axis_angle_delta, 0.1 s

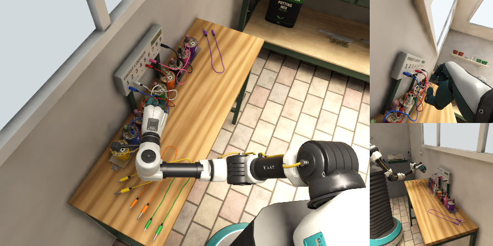R 417 -533 222, 5 -77 -63, -29 -62 73, 10, tips 17 29 106, 17 66 108, 6 44 74, -10 40 66, -21 39 60. Base. Camera 341 30 1064, -4 -50 -86, -100 10 -1

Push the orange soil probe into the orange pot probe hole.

position: -0.1 -0.5 -0.2; rotation: 0.95 0.30 -0.04 0.2; gripper: 1.1; thumb: 0.0 0.0 0.0; index: 0.0 0.0 0.0; middle: 0.0 0.0 0.0; ring: 0.0 0.0 0.0; little: 0.0 0.0 0.0
base: -1.4 3.5 3.6
